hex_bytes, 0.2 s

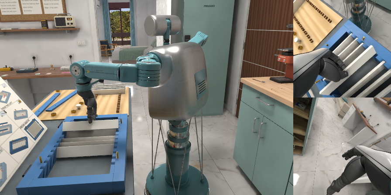R 187 545 1702, 7 100 -4, -84 8 54, 96, tips 15 -12 123, 21 106 124, 4 106 125. L -246 381 804, 6 80 -60, 2 -60 -80, 3, tips 15 -38 124, 21 -56 125, 4 -56 125. Base. Camera 1340, -1 33 94, 100 2 0

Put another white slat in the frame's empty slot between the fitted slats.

8008008008008008000008008008008008008008008008008017FF843800800800FFF800800800800800800800800800800800800
